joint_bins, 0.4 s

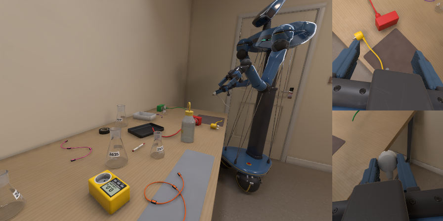R joints -12 -46 131 -28 -23 32, 356 -201 193, 90 0 -43, 0 -100 -1, 33. L joints 13 13 116 9 -85 -10, 614 299 298, 71 0 -71, 0 -100 0, 94. Torso joints 766. Base. Camera 1266 1231 324, -22 -95 -22, -98 21 4

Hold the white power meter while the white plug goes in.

129 129 128 130 128 126 0 128 128 127 128 128 128 255 128 133 200 110
